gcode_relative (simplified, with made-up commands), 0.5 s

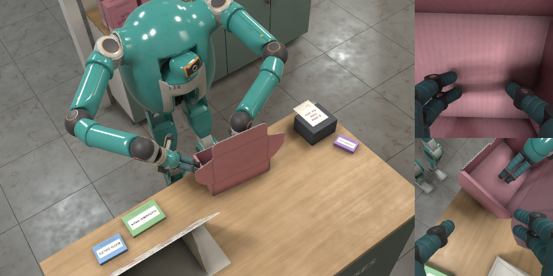R 527 -178 149, -7 51 -86, 71 63 32, 77, tips 0 -47 145, 12 47 147, -12 46 147. L 526 40 19, 1 -1 -100, 3 100 -1, 58, tips 0 36 145, 12 -42 146, -12 -36 146. Base. Camera 1451 -442 1459, -59 23 -77, 45 89 -8

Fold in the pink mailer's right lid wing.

T1 G91 G1 X9.3 Y-23.9 Z12.7 A15.9 B16.8 C-25.7 S76.5
T2 G91 G1 X0.0 Y0.0 Z0.0 A0.0 B0.0 C0.0 S64.3
